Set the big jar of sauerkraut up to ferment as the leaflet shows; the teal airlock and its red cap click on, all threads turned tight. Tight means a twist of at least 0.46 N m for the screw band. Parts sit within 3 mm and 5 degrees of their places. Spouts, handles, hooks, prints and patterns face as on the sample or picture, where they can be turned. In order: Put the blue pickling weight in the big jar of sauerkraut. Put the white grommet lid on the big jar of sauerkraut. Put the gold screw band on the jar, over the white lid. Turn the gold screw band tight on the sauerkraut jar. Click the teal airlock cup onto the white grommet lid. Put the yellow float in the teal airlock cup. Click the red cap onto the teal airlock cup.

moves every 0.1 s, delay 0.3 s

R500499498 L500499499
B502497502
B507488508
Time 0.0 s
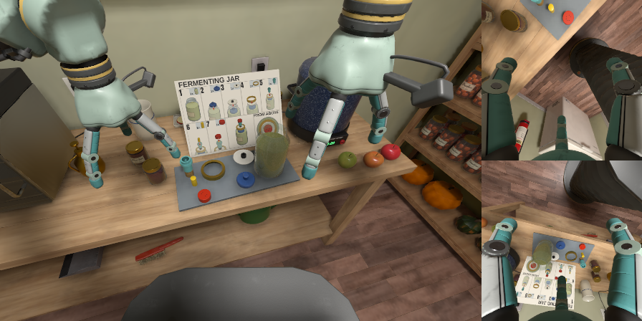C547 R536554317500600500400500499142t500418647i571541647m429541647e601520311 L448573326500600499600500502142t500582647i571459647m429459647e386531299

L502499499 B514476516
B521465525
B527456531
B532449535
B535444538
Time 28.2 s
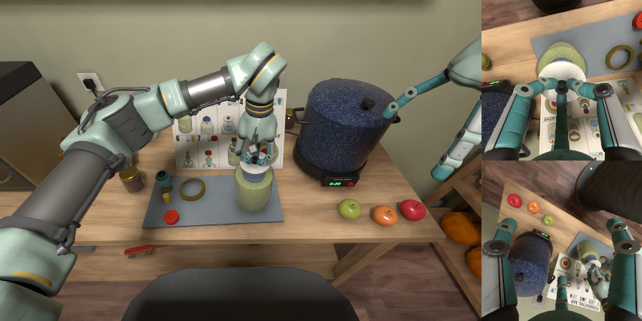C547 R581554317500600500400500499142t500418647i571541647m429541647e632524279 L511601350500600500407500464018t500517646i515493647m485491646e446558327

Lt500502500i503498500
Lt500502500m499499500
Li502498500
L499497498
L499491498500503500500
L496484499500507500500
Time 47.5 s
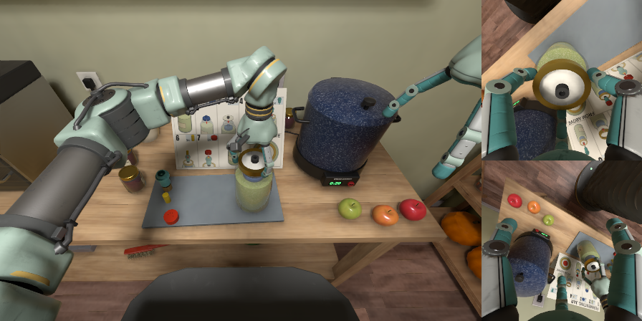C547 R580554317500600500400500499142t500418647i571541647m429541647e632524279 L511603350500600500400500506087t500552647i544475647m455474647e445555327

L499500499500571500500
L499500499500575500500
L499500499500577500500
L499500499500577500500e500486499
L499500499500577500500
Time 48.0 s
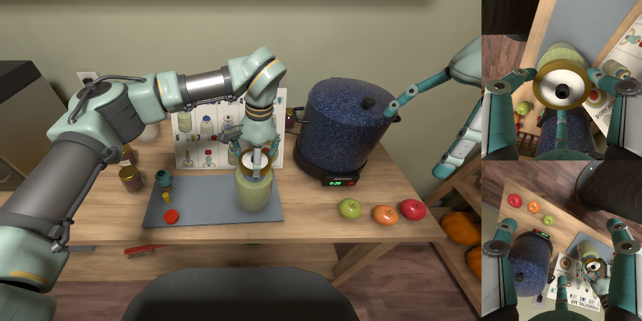C547 R580554317500600500400500499142t500418647i571541647m429541647e632524279 L511603350500600500419500558087t500552647i544475647m455475647e445551327

L499500499500577500500
L499500499500577501500
L499500499500578501500e504490499
L499500499500578501500
L499500499500578500500
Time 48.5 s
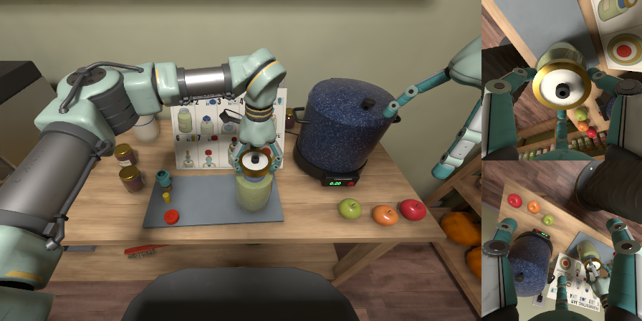C547 R581554317500600500400500499142t500418647i571541647m429541647e632524279 L511604350500600500504500600087t500552647i544475647m455475647e444545327

L499500498500578500500
L499500498500578500500
L499500498500577500500
L499500498500577500500
L499500498500577500500
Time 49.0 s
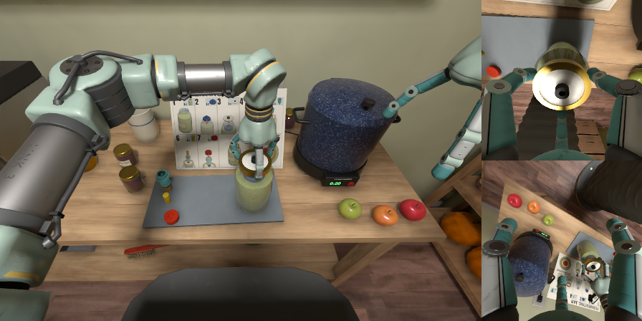C547 R581554317500600500400500499142t500418647i571541647m429541647e632524279 L511604350500600500587500550087t500552647i544475647m455475647e445541326

L499500498501576500500
L499500498501569500500
L499500498501558500500
L499500498500540500500
hold
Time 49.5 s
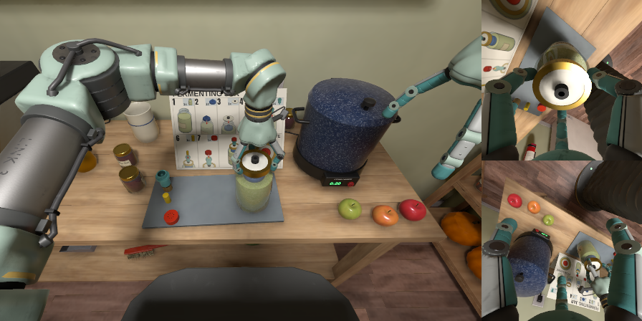C547 R581554317500600500400500499142t500418647i571541647m429541647e632524279 L511604350500600500589500454087t500552647i544475647m456474647e445536325

hold
Lm510504499
hold
hold
L499501498500508500500t500493499i489506499m512506498
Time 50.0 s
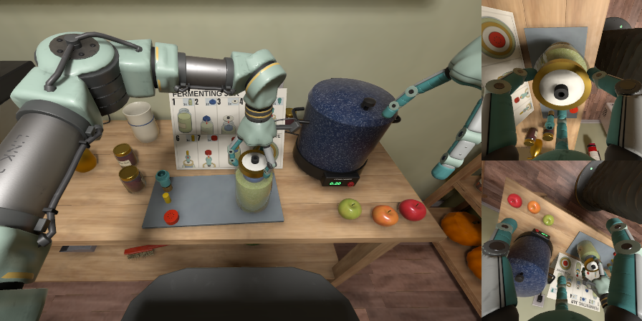C547 R581554317500600500400500499142t500418647i571541647m429541647e632524279 L511604350500600500553500415087t500552647i544475647m456475647e446534325

L499503498500516500500t500487499i481510498m520510497
L499505498501523500500t500484498i478513496m524512496
L498506498501527500500
L499505498500529500500i480517496m525508496
L499505499500528500500i482520496m526505496e502505501
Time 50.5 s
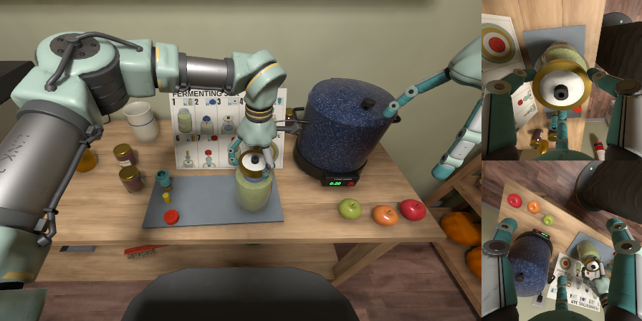C547 R581554317500600500400500499142t500418647i571541647m429541647e632524279 L511604350500600500546500411086t500551646i543473647m455476646e446534325

L499504498499521500500i483522496m526504496e502508502
Li484523496m527503496e502507502
L499504498499507500500
Li485524496m527501495
Li485525496
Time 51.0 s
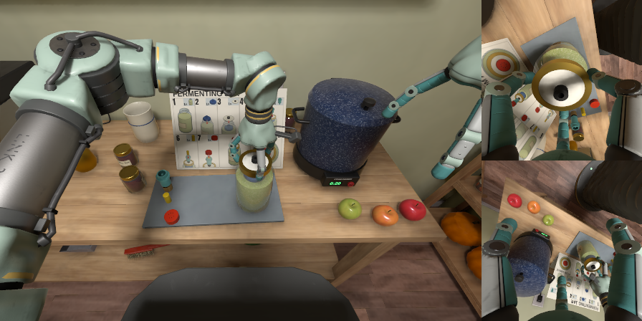C547 R581554317500600500400500498142t500418647i571541647m429541647e632524279 L511605350500600501516501401085t500551646i541470646m455479646e446533325

hold
hold
Lt500484498i484525496m524502496
Lt500490499i487514498m514504498
L499503498500499501500t500497500i497504500m504501500
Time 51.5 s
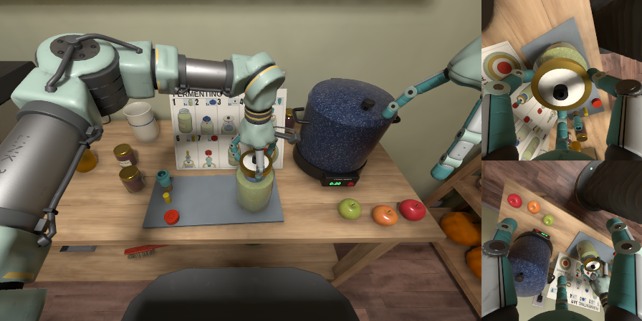C547 R581554317500600500400500499142t500418647i571541647m429541647e632524279 L511605350501600501513500401085t500551646i543471646m458476646e446534325

L499502498500498501500t500501500i500499500m499500500
L499500498500497501500t500502500i502499500m498499500
L498498499t500503500i502498500m497499500
L498496499t500505500i504498500m494497500
Li505499500m494496500
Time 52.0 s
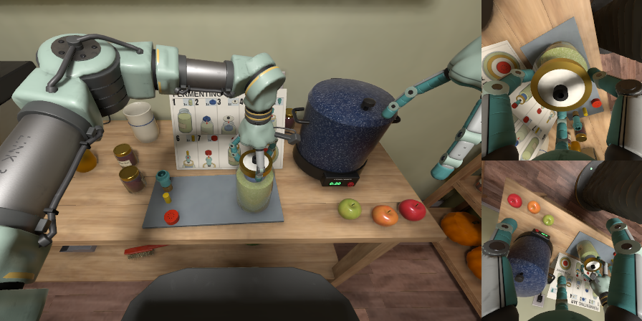C547 R581554317500600500400500499142t500418647i571541647m429541647e632524279 L511606350500600500514500401088t500553646i545471646m457475646e446534325

Li503501500
hold
hold
L499491499500498500500i501501500
L499481499500495500500
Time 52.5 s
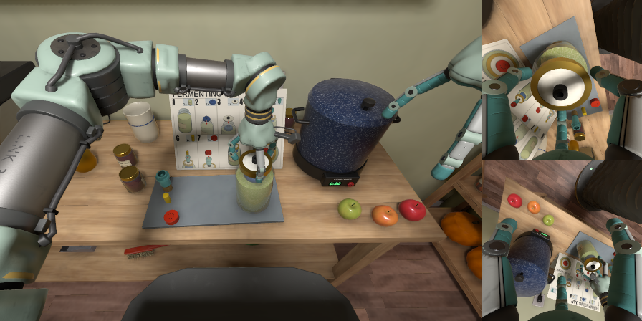C547 R581554317500600500400500499142t500418647i571541647m429541647e632524279 L511605350500600500516500401100t500558646i550470646m450471646e446534325

L497466499500491500500
L490456499500488500500
L470463502500486500500
L449476505500484500500
L432493509500484500500
L423504510500484500500
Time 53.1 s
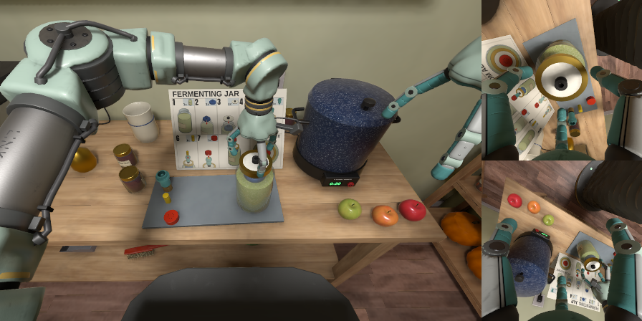C547 R581554317500600500400500499142t500418647i571541647m429541647e632524279 L511598350500600500523500403100t500558646i550471646m450471646e445529324

L421511511500484500500
L421514510500484500500
L423517509500484500500
L423520509500484500500
L424524509500484500500
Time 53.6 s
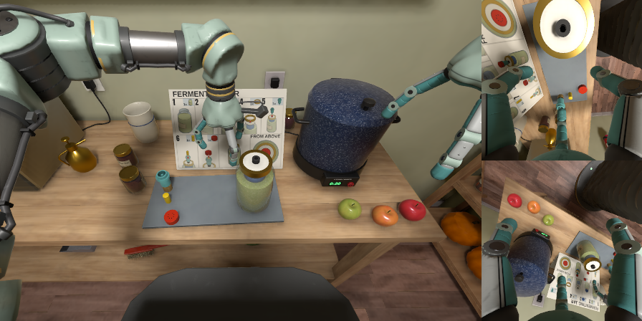C547 R580554317500600500400500498142t500418647i571541647m429541647e632524279 L488594353500600500542500409100t500558646i550471646m450471646e426527320

L425528509500484500500
L427532509500484500500
L430536509500484500500
L439540507500484500500
L451542505500484501500
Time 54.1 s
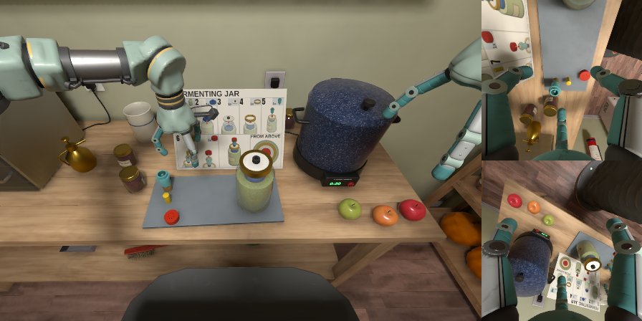C547 R581554317500600500400500499142t500418647i571541647m429541647e632524279 L460602357500600500560500420100t500558646i550471646m450471646e405532313

L467540503500486501500
L480534501500488501500
L490525500501492500500
L496516499501495500500
L499508499
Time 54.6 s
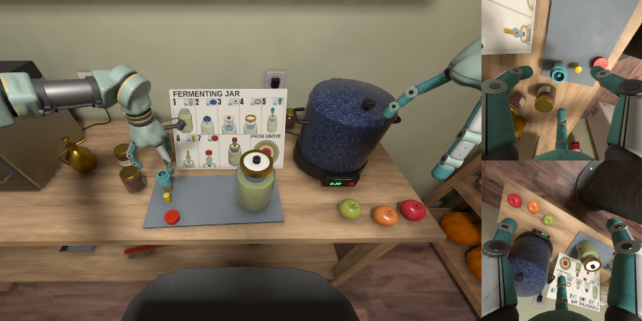C547 R581554317500600500400500499142t500418647i571541647m429541647e633524279 L438617360500600500575500434100t500558646i550471646m450471646e393542308

hold
L500500499500499500500
hold
hold
hold
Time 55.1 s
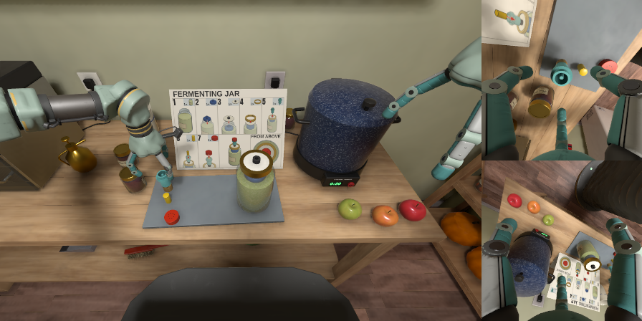C547 R581554317500600500400500499142t500418647i571541647m429541647e633524279 L436624360500600500580500440100t500558646i550471646m450471646e392546308

hold
L500505499t500496500i496503500m505503500
L500511499t500488500i489506500m512507500
L501523499i489506500
L501531499i489506500m511507500
L501535499t500492500i489506500m510506500
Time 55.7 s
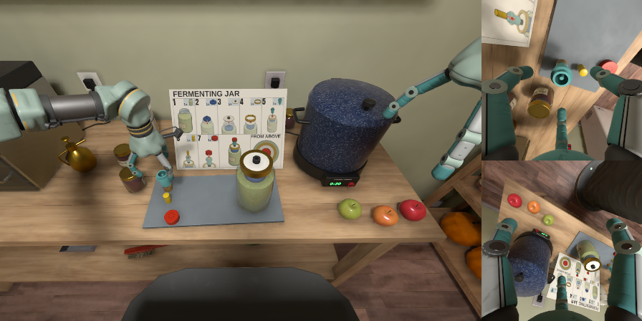C547 R581554317500600500400500499142t500418647i571541647m429541647e633524279 L436625360500600500580500441096t500556646i549472646m452472646e392546308

L500533499t500489500i490506500m510506500
L500525499t500489500i490506500m509505500
L500517499t500490500i496502500m504502500
Lt500495500i496502500m503502500
Lt500499500i499501500m501500500
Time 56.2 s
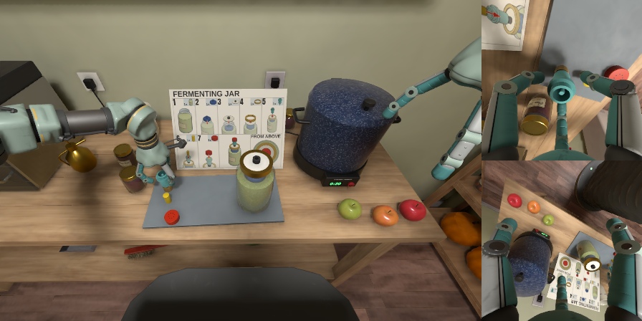C547 R581554317500600500400500499142t500418647i571541647m429541647e633524279 L436636361500600500580500441060t500539646i532481646m468482646e394552309

Lt500492498i488507497m512507497
Lt500498500i499501500m501501500
Lt500491498i490506497m509506497
Lt500503501i504498502m496497502
Lt500498501i499500502m501500502
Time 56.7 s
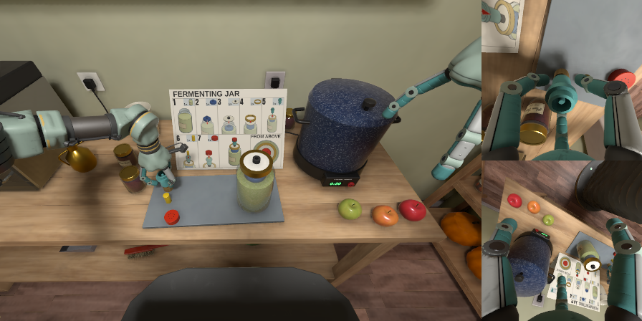C547 R581554317500600500400500499142t500418647i571541647m429541647e633524279 L436640361500600500580500441040t500530646i524486645m476486645e394555310

Lt500498501i499500502m500500502
Lm503502501
Lt500495500i495503500m504503500
Lt500496500i495503500m504503500
Lt500496501i495503500m505503500
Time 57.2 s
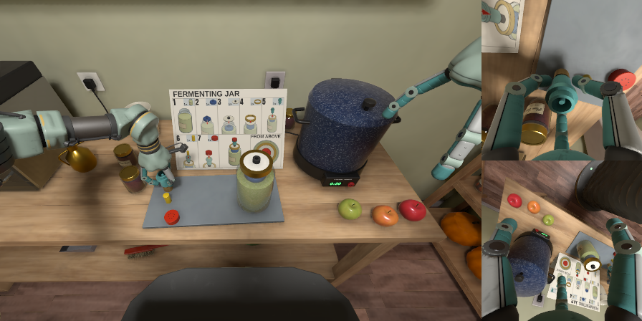C547 R581554317500600500400500499142t500418647i571541647m429541647e633524279 L436640361500600500580500441036t500526646i522487647m477487647e394555310

Lt500494498i491505496m509505496
Lt500481490i475514484m525514484
Lt500469480i463522469m538521469
Lt500467478i461523465m540522466
Lt500468479
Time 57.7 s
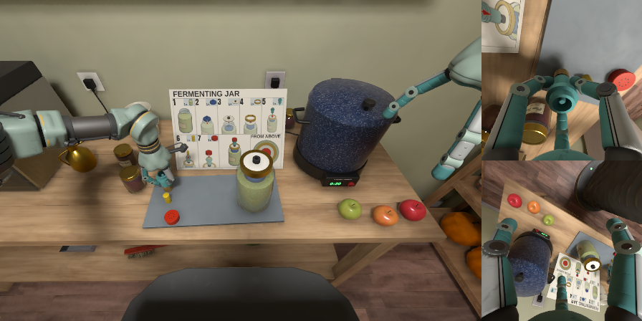C547 R581554317500600500400500499142t500418647i571541647m429541647e633524279 L436640361500600500580500441029t500523647i519489647m480489647e394555310

Lt500469480i462523466
hold
Lt500470481
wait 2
L499491499
L500482498
L501467498500499500500
L505454498500498500500
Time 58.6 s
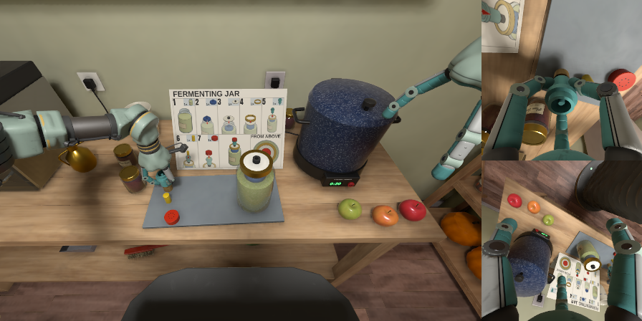C547 R581554317500600500400500499142t500418647i571541647m429541647e633524279 L436640361500600500580500441026t500520645i518489646m481489646e394555310

L514444496500497500500
L524439495
L536439493500498500500
L545442492500498500500
L552447491500497500500
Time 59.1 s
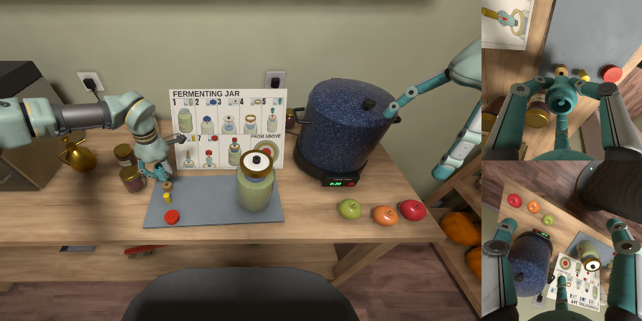C547 R581554317500600500400500499142t500418647i571541647m429541647e633524279 L437628360500600500581500442026t500520645i518489646m481489646e394549309

L556452490
L560456489500497500500
L562459489
L564462489500498500500
L565464489500498500500
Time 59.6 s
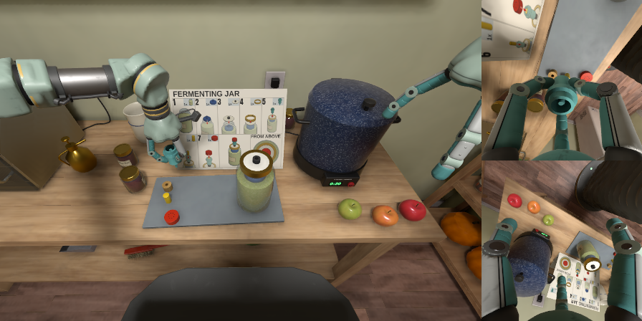C547 R581554317500600500400500499142t500418647i571541647m429541647e633524279 L454607358500600500583500445026t500520645i518489646m481489646e401536312

L567468488500497500500
L567470488
L568473488500497499500
L568475488
L564480488500498499500
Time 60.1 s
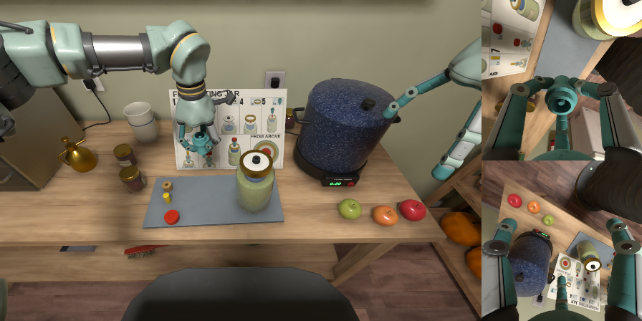C547 R581554317500600500400500499142t500418647i571541647m429541647e632524279 L478593355499600500585501447026t500520645i518489646m481489646e418527318

L559486489500498499500e555499506
L546494491500498500500
L534501493500498500500
L519505495
L509506497500499499500
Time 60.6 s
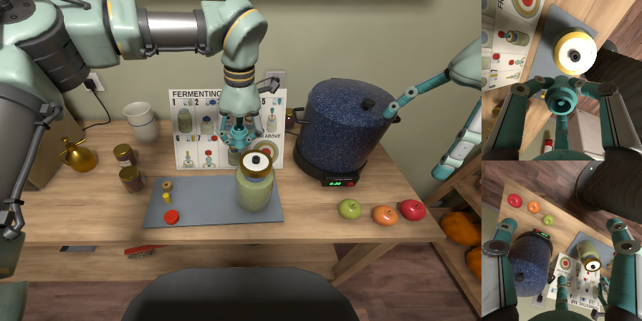C547 R581554317500600500400500499142t500418647i571541647m429541647e632524279 L503585351500600500586500450026t500520645i518489646m481489646e439523321

L503505498
hold
L499500498
hold
hold
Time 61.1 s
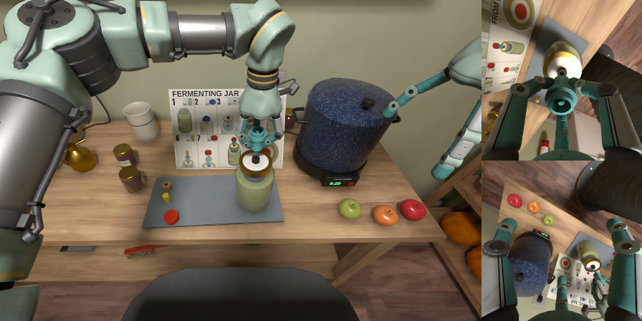C547 R580554317500600500400500499142t500418647i571541647m429541647e632524279 L512586350500600500587500451026t500520645i518489646m481489646e447524322

L499502498501500501500
L499505499
L499509499
L499511499501500501500
L499510498
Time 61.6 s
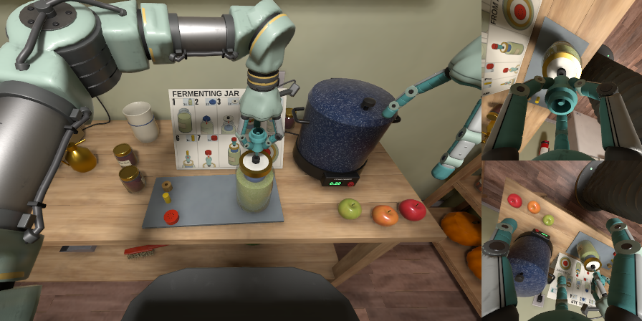C547 R581554317500600500400500499142t500418647i571541647m429541647e632524279 L512586350500600500587500451026t500520645i518489646m481489646e447525323

L499508498
hold
hold
hold
hold
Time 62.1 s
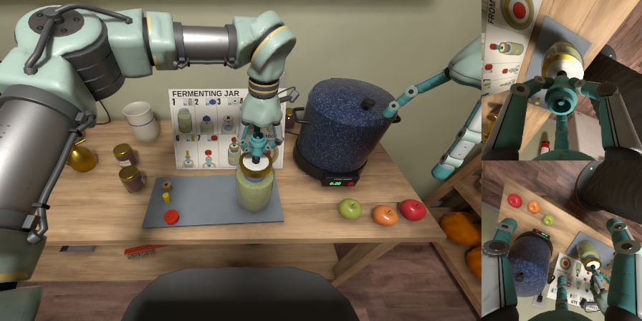C547 R581554317500600500400500499142t500418647i571541647m429541647e632524279 L512590350499600501587502451026t500520645i518489646m481489646e447527323

L499502499
L499505499
L499510499
L499513498
L499516498
L499516498
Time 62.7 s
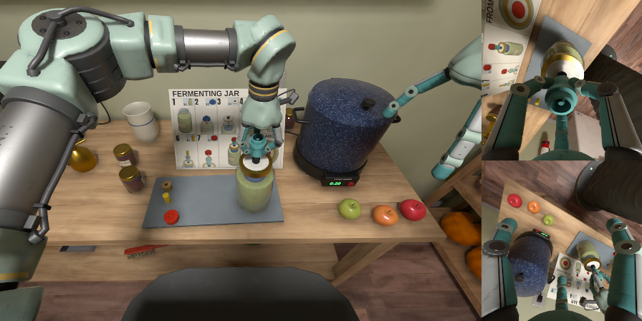C547 R581554317500600500400500499142t500418647i571541647m429541647e632524279 L512592350499600501587502451026t500520645i518489646m481489646e447527323

L498517498
L498518499
L499519499
hold
L499518499
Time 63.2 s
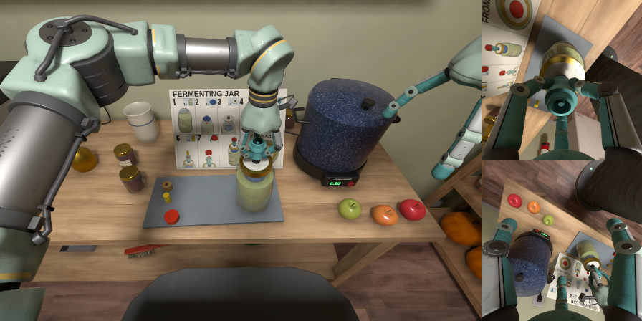C547 R581554317500600500400500498142t500418647i571541647m429541647e632524280 L513595351499600502587502451026t500520645i517488646m482489646e448530325

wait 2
L498513499
L498509499
L498504499
L499499499
L499497499
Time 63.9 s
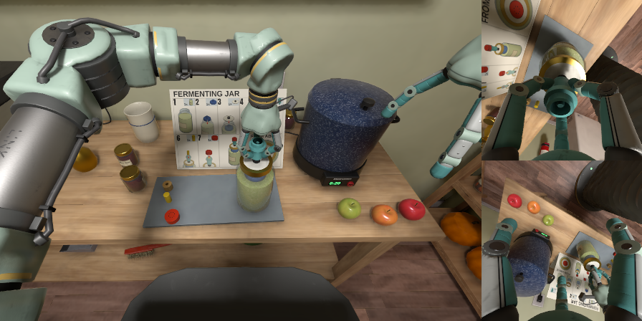C547 R581554318500600500400500499142t500418647i571541647m429541647e632524281 L513595351499600502587502451025t500519644i517488645m482489645e448530326

L499495498
L499495498
hold
hold
Lt500476487i470518478m531518478
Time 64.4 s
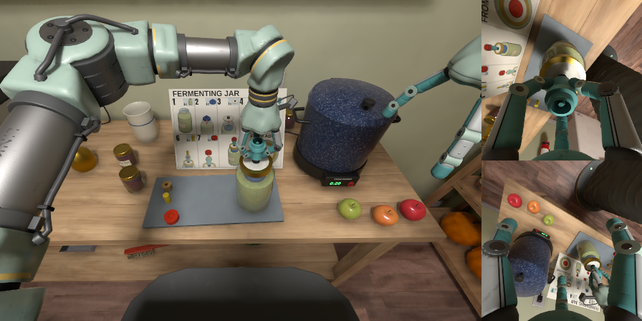C547 R581554317500600500400500499142t500418647i571541647m429541647e632524279 L512595350498600501587502451026t500520645i517489645m481489645e448529324

Lt500491497i488507495m512507495
Lt500501500i501500500m499500500
Lt500502500i501499500m499499500
Lt500503499i502499499m498499499
Lt500503499i502499499m498499499
Lt500512501i511494500m490494500
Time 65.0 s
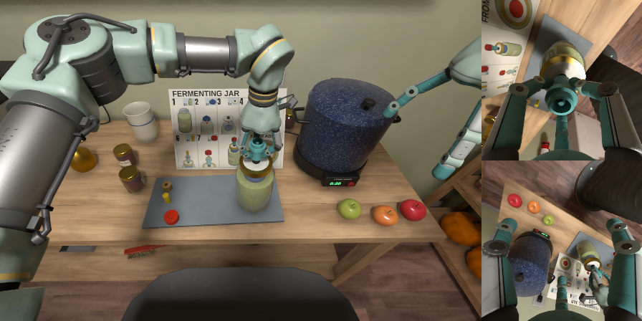C547 R581554317500600500400500499142t500418647i571541647m429541647e632524279 L512594350499600501587502451028t500522646i518488646m480489647e447529324

Li511495500m490494500
Li509496501m492496501
hold
L498498499
L498491499500501500500t500501500
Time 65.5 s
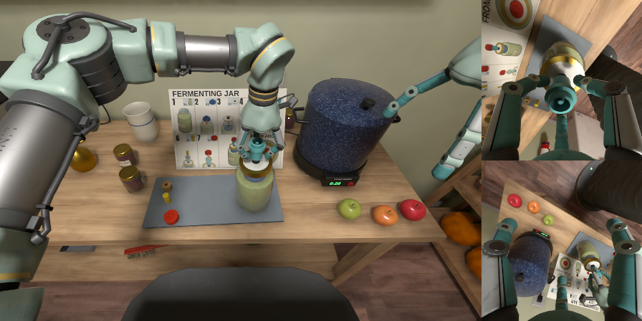C547 R581554317500600500400500499142t500418647i571541647m429541647e632524279 L512594350499600501587502451048t500532646i527483646m472484646e447529324

L498482499500502500500
L499466499500504500500
L497453498500505499500
L487446498500506500500
L473447497500507500500
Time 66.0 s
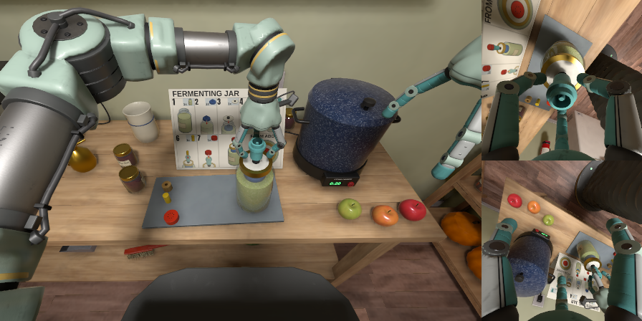C547 R581554317500600500400500499142t500418647i571541647m429541647e632524279 L512591350498600501587502450056t500535646i531482646m468482647e447528323

L454464497500507500500
L439485497500507500500
L430506497499507500500
L427519497499507500500
L428528497499508500500
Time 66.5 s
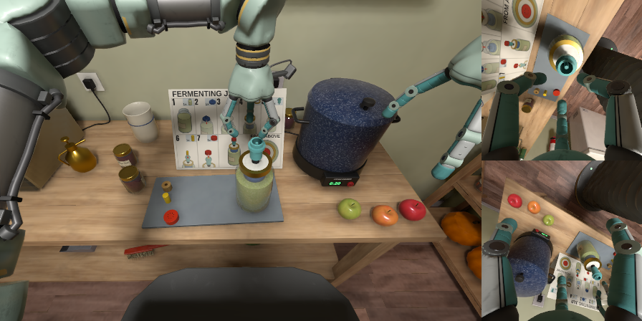C547 R580554317500600500400500499142t500418647i571541647m429541647e632524279 L504574350499600501582502443056t500536646i531482646m468482647e442516319

L431534496500507500500e438525490
L434539496500507500500e442529489
L436542496500507500500
L437545496500507500500
L439548496499507500500
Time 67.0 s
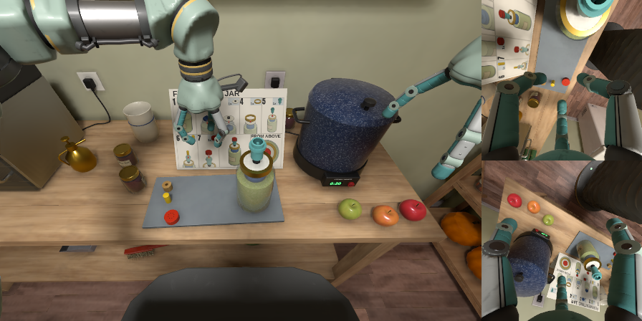C547 R581554317500600500400500498142t500418647i571541647m429541647e632524279 L478583349499600501577501436056t500536646i531482646m468482647e419519315

L442551497500507500500
L446555497499508500500
L450558497500508500500
L456561497500508500500
L464560497500507500500
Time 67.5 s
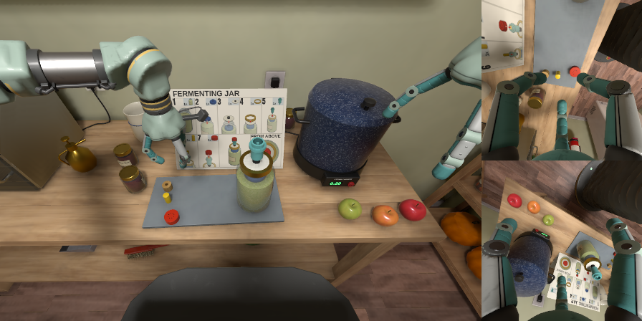C547 R581554317500600500400500499142t500418647i571541647m429541647e633524279 L456601348500600501571501429056t500536646i531482646m468482647e399531310

L473557498500507500500
L483548498500506500500
L491539498500505500500
L496527498
L498517498500502500500
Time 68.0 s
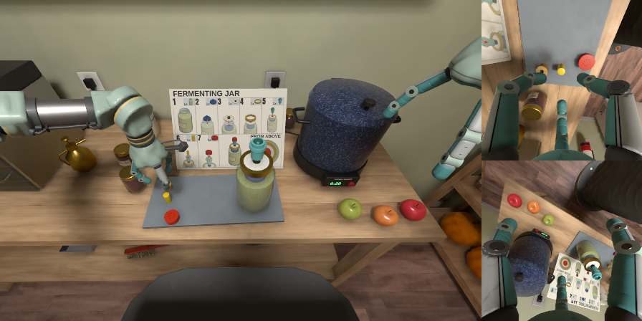C547 R581554317500600500400500499142t500418647i571541647m429541647e633524279 L441623348500600500563500423056t500536646i531482647m468482647e389544305

L499508499
hold
hold
L500499499
hold
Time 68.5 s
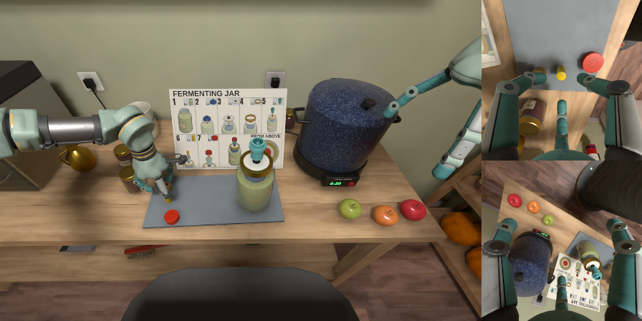C547 R581554317500600500400500499142t500418647i571541647m429541647e633524279 L439633347500600500560500420056t500536646i531482646m468482647e388550305

hold
hold
hold
hold
L501499499
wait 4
L499505499t500493501i493504500m508504500
L500512499t500489501i490506500m511506500
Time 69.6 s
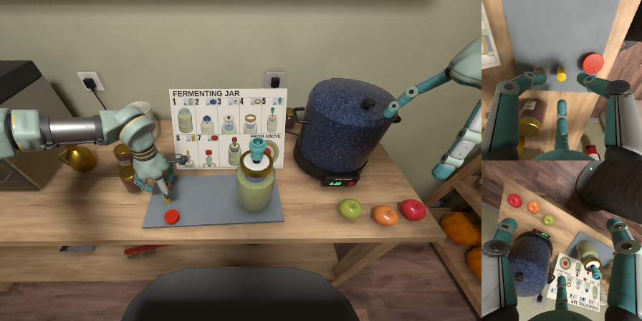C547 R581554317500600500400500499142t500418647i571541647m429541647e633524279 L440633347500600500560500420056t500536646i531482646m468482647e388550305

L500521499t500489500i490506500m511506500
L500526499t500487500i490506500m511506500
L500525499t500488500i490506500m511506500
L500519499t500497499i497502499m504502498
L500512499t500494497i492505496m509505496
Lt500499500i498501500m501501500
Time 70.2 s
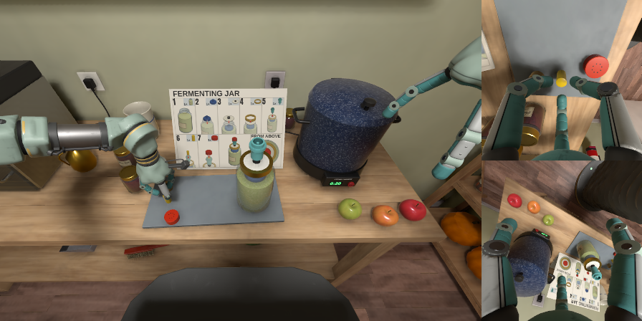C547 R581554317500600500400500499142t500418647i571541647m429541647e633524279 L440639348500600500560500420028t500521647i520489647m481489647e389553306

Lt500495499i496502499m505503499
Lt500494499i494503498m507504498
Lt500494498i493504497
Lm507504497
hold
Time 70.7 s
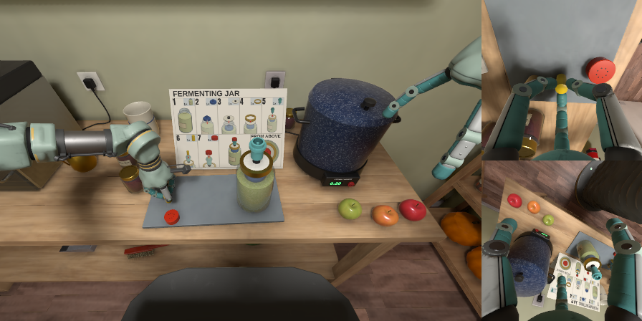C547 R581554317500600500400500499142t500418647i571541647m429541647e633524279 L440643348500600500560500420017t500516646i515491646m487492646e390557306

hold
L500491499500499500500
L500481499500498500500
L501465499500496500500
L504451498500494500500
L511439499500493500500
L520432499500492500500
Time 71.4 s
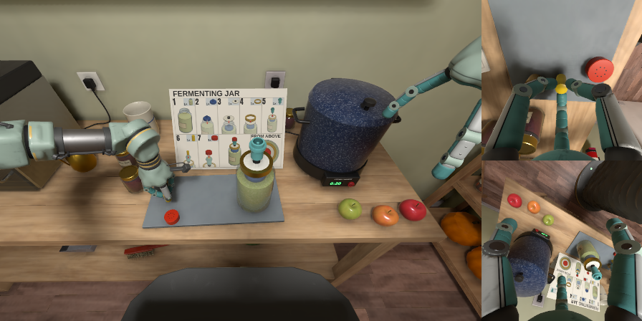C547 R581554317500600500400500499142t500418647i571541647m429541647e633524279 L440641348500600500561500421015t500515646i514492646m487493646e390556306

L530430499500492500500
L538431500500492500500
L545435499500492500500
L550438500500492500500
L554442499500492500500
